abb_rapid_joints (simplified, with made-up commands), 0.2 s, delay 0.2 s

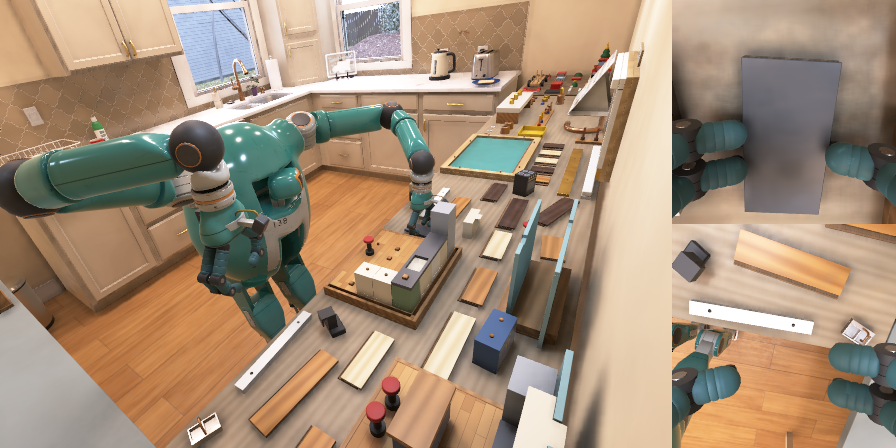R joints 126 93 -100 105 -65 95 -70, 399 -362 277, 0 1 -100, 26 -97 -1, 48, tips 0 -33 131, 12 32 131, -12 32 131. L joints 74 71 -74 105 -94 76 -47, 442 280 8, -1 0 -100, -13 -99 0, 43, tips 0 32 130, 12 -28 130, -12 -28 130. Torso joints 479. Base. Camera 841 -621 639, -55 66 -51, 81 58 -13
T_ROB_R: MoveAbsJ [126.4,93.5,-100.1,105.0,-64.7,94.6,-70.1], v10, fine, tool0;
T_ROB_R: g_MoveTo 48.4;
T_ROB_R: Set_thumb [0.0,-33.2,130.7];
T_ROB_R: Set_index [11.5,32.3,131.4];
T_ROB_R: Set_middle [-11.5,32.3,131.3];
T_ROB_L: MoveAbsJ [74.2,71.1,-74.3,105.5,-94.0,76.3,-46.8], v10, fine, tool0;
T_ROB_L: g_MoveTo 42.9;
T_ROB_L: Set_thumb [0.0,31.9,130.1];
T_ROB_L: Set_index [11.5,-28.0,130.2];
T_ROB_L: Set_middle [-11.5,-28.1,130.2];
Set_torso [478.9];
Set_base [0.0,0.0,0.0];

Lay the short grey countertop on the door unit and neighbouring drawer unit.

T_ROB_R: g_MoveTo 49.1;
T_ROB_R: Set_thumb [0.0,-33.3,130.6];
T_ROB_R: Set_index [11.5,32.7,131.5];
T_ROB_R: Set_middle [-11.5,32.4,131.2];
T_ROB_L: MoveAbsJ [78.7,73.4,-71.3,107.4,-89.2,81.8,-46.5], v300, fine, tool0;
T_ROB_L: g_MoveTo 27.9;
T_ROB_L: Set_thumb [0.0,28.4,129.0];
T_ROB_L: Set_index [11.5,-24.5,129.2];
T_ROB_L: Set_middle [-11.5,-24.6,129.2];
Set_base [0.0,0.2,0.0];
